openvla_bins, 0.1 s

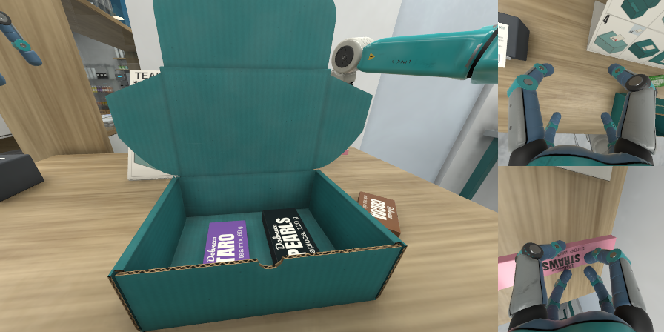R 223 -106 534, -7 68 73, 57 -57 59, 40, tips 0 -38 123, 15 0 118, 0 15 118, -30 0 123. L -343 -119 206, 8 68 72, 44 -67 59, 102, tips 0 58 123, 58 0 123, 0 -58 123, -58 0 123. Base. Head -4 24. Camera 211, 0 -91 -41

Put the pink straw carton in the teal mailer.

128 128 128 128 128 128 85 128 127 128 129 128 128 128 129 128 127 128 128 128 128 128 128 128 128 206 128 128 128 128 128 128 128 128 128 128 128 128 128 128 128 128 128
